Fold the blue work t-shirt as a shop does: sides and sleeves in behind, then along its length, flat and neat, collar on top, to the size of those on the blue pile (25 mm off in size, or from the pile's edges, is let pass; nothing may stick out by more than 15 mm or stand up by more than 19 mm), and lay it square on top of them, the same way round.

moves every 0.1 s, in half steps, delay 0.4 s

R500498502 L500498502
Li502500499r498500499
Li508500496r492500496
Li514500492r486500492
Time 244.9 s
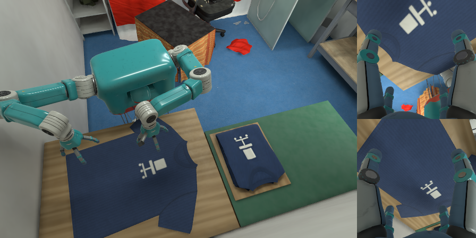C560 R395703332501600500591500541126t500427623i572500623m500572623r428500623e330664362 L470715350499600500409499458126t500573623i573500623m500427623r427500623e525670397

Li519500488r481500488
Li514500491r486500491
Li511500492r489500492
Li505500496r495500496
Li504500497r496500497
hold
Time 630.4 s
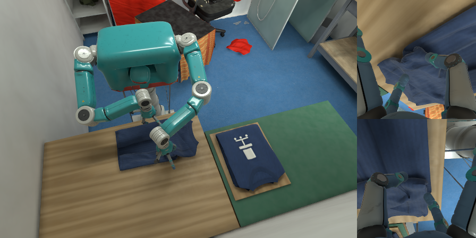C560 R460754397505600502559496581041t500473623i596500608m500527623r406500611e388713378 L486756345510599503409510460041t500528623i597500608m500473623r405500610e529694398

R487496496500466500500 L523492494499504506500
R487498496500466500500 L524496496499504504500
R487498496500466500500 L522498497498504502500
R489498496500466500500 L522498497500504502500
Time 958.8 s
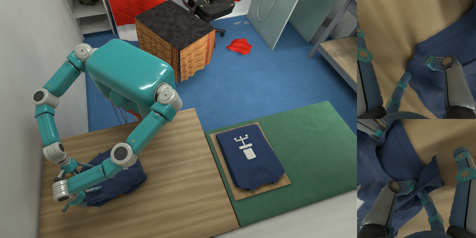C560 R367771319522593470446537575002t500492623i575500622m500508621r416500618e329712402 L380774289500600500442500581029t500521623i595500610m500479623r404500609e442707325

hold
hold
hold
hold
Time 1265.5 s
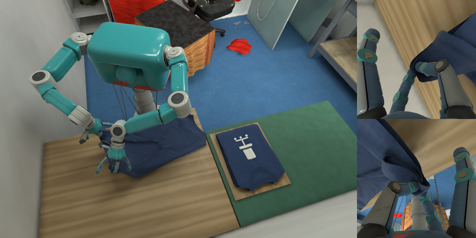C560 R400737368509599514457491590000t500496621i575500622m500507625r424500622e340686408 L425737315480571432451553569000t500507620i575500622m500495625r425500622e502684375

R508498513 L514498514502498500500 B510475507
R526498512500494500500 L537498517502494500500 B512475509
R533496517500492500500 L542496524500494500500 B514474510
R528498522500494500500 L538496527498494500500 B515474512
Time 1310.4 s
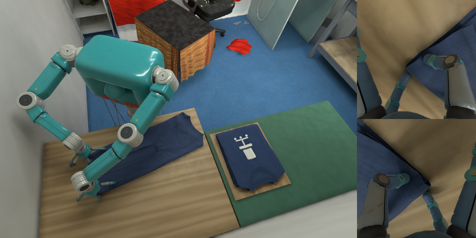C560 R372778348500600500455500590035t500476623i596500609m500524623r404500608e317706393 L393779300499600499455500589036t500524623i596500608m500475623r404500608e445708349

hold
hold
Rt500499501m500499500 Lm500501500
R500502502t500504501m500495500 Lt500496500m500505500
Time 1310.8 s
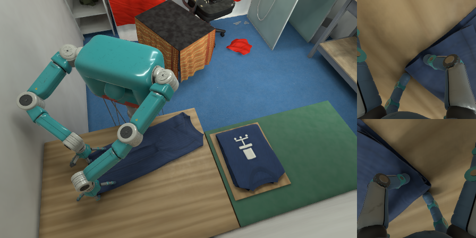C560 R372779348500600500455500589034t500477623i596500609m500524623r404500608e317706393 L393779300498600499455500589035t500524623i596500608m500475623r404500608e445708349

L500500502
R502502500t500505500m500495500 L499500504t500495500m500505500
Rt500505500m500495500 Lt500496500m500505500
R502502498t500505500m500495500 L501500504t500496500m500505500
R502502498t500505500m500495500 L499500504t500496501m500505500
R502502498t500505500m500494500 L499502504t500496501m500505500
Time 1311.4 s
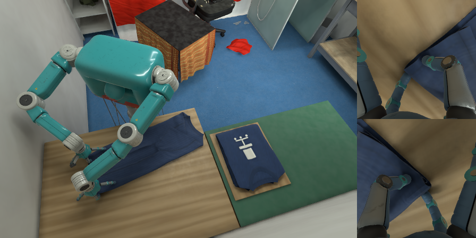C560 R372778348500600499455501589027t500480623i596500609m500521623r404500608e318706393 L393779300498600499455500589028t500520623i596500608m500479623r404500608e445708349

R502502498t500504500m500494499 L499502506t500496501m500506500
R502502498t500504500m500494499 L501502504t500495500m500506500
R502502498t500504500m500494499 L501502504t500495500m500506499
Rt500504501m500495500 L501502504t500495500m500507499
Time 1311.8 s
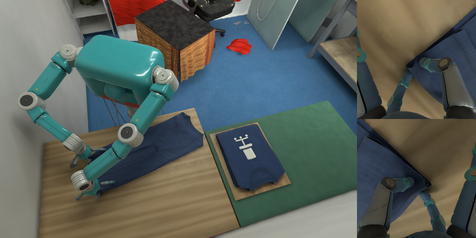C560 R373778347500600500455500589015t500487623i596500609m500515624r404500608e319706392 L393779301498600499455500589016t500514623i596500608m500485623r404500608e446708349

R502502500t500504501m500495500 L501502504t500495500m500508499
Rt500499500m500494499 Lt500495500
Rm500493499 Lt500495500m500509500
Rm500491501 Lt500493496i499500501m500517493r500500501
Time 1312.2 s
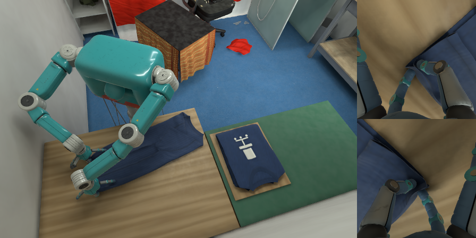C560 R373778346500600500455500589006t500491623i596500609m500511623r404500608e319706392 L392779302498600499455500589008t500509623i596500608m500488624r404500608e447708348

R500502502m500491501 L502502500t500479486i498500502m500534475r502500502
Rt500501500m500490498 Lt500468473i496500504m500544453r505500504
R500502500t500515491i498500502m500476480r503500502 Lt500466470i495500504m500545448r505500504
Rt500527481i495500504m500462461r505500504 Li495500504r505500504
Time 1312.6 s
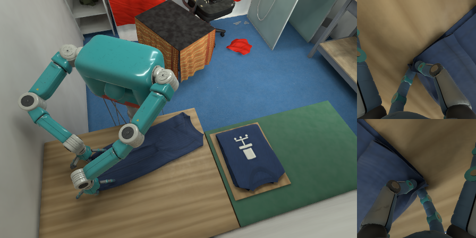C560 R373778346500600500455500589003t500491623i596500609m500508625r404500608e320706391 L392779303498600499455500589002t500506624i596500608m500490627r404500608e447708348

Rt500533473m500457446r505500504 L502500500i495500504r505500504
Ri495500504m500455448r505500504 Li495500504r505500504
Rt500529475i495500504r505500504 Li494500504r506500504
Ri495500504r505500504 Li494500504r506500504
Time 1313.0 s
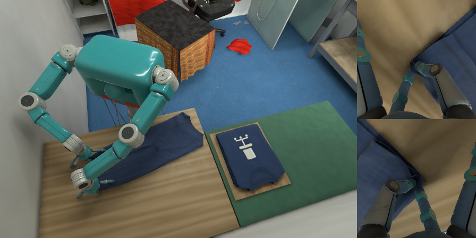C560 R373778346500600500455500589000t500490623i595500609m500504627r405500610e320706391 L392779303498600499455500589000t500506624i592500612m500492626r408500612e447708348

Ri494500504r506500504 Li494500504r506500503
Ri494500504r506500504 Li494500503r506500503
R501498504i494500504r506500503 L504498499r506500503
R501492506i495500503r506500503 L506492499r505500503
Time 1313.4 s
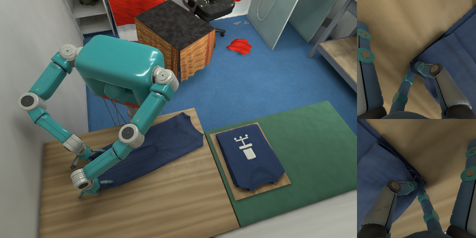C560 R373778346500600500455500589000t500493622i589500614m500505626r411500614e320706391 L392779302498600499455500589000t500506624i586500616m500492626r414500616e447708348

R500486510500502500500r506500503 L510486497i496500502r505500502
R500480514r505500503 L510480497500502500500i496500502
R502478514i498500501r504500502 L510476497r502500501
R502478514 L510476497
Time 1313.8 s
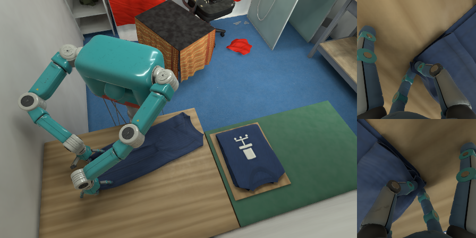C560 R373778346500600500455500589000t500493622i582500619m500505626r419500619e319706392 L393778302499600499455500589000t500506624i579500620m500492626r421500620e448707347

R502482512r502500501 L510482497
R501486508 L506486499
Ri499500500
hold
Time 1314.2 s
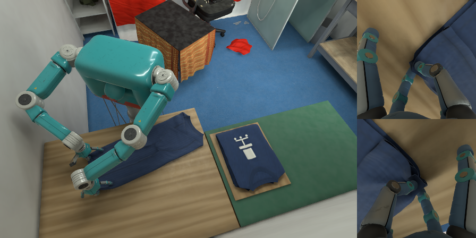C560 R373775349500600500455500589000t500493622i580500620m500505626r423500621e318704392 L394775301499600499456500590000t500506624i576500622m500492626r424500622e451706345

R500498502i499500500
Ri497500501
L502496502
R500496502
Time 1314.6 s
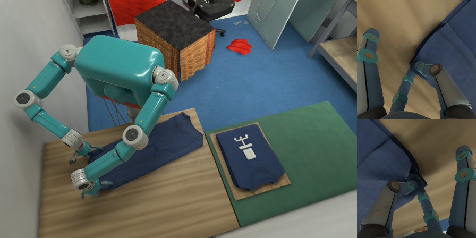C560 R373773350500600500455500589000t500493622i578500621m500505626r425500622e317703392 L395773301499600499456500590000t500506624i576500622m500492626r425500622e453704344

R503494504 L504494501
R507488505500502498500 L507488503498500500500
R509484507501502496500 L511484504496500499500
R511480508503500495500 L515480506494500499500
R514476512503500495500 L517476508494500499500
R518470513505500495500 L523472507492500499500
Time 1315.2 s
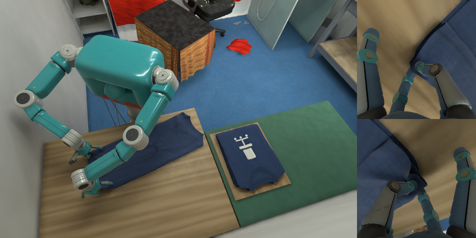C560 R374772350500600500455500589000t500493622i575500622m500505626r425500622e317703392 L396772301499600499456500590000t500505624i576500622m500492626r425500622e453704343

R520468515507500493500 L526468508492500499500
R525466517507500491500 L528464512490500500500
R527462518507500491500 L531462516490500500500
R529460520507500491500 L533460517490500498500
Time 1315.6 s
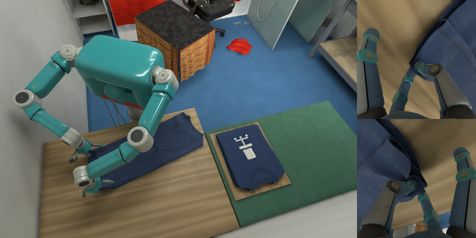C560 R376769352503600502456500590000t500493622i575500622m500505626r425500622e316701392 L398769301499600495456504589000t500505624i576500622m500492626r425500622e460701340

R531460518507500491500 L533460517490498498500
R531462518509500491500 L533462519491498497500
R533462517509500491500 L535462519491500497500
R535462519507500491500 L535462519491500497500t500468471
